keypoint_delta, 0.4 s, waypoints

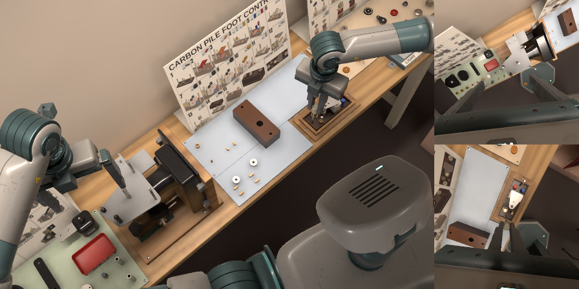R 182 1147 668, 0 100 -1, 82 0 -57, 17. L -338 861 321, 0 100 0, 94 0 33, 128. Base. Camera 1260, -8 90 44, 100 9 0

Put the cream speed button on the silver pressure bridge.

R536514534518500495482500508 L500500500500500500500499500 B500500500
